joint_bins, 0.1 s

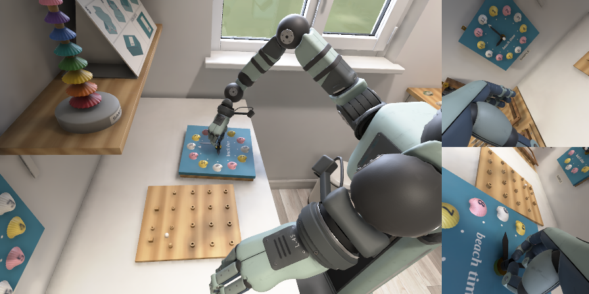R joints 136 30 -33 102 -45 -18 -70, 452 -377 55, 1 0 -100, 72 69 1, 0, tips 14 32 87, 15 49 92, 5 37 59, -9 34 53. L joints 151 32 56 96 67 -18 -29, 526 195 334, 0 0 -100, -100 0 0, 81, tips 13 10 103, 18 -89 104, 3 -89 105, -11 -90 102. Torso joints 671. Base. Camera 615 303 672, -19 -72 -67, -98 19 7

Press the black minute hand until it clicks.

130 127 128 128 128 127 129 2 128 127 128 128 129 128 128 128 128 128 128 128 128 128 128 128 128 128 128 255 128 128 128 128 128 128 128 128 128 128 128 128 128 128 128 128
